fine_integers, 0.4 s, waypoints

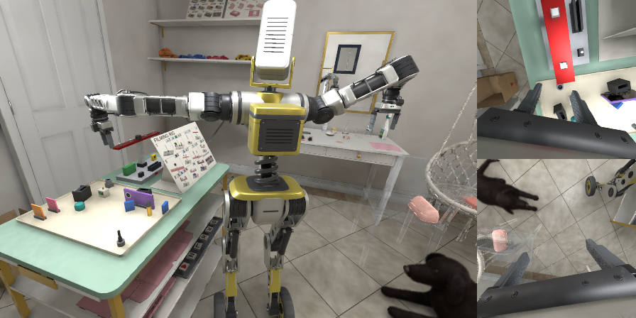R 192 -649 339, 0 0 -100, 0 100 0, 110. L 282 716 212, 8 -8 -99, -73 -69 0, 56. Base. Camera -782 228 560, 92 -13 -37, -13 -99 4
19210,-64924,33884,7,31406,6,11000,28227,71599,21176,28420,-12255,1627,5584,0,0,0

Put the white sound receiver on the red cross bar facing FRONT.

19244,-64956,33840,5,31414,1,11000,14988,71228,11570,29882,-7238,2991,5584,3,-5,1
